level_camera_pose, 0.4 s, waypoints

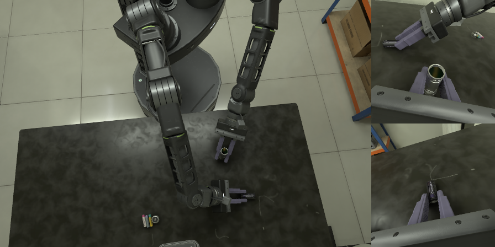R 216 1043 41, 78 63 2, 3 0 -100, 22. L 139 1009 186, -24 60 -76, -95 0 30, 27. Camera 1064, 0 95 31, 100 0 0
R554761260578563502503500400022 L535752297476560424405500530027

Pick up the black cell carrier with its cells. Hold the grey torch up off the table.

R557747261581559499497502400000 L537743297475560424406505534000
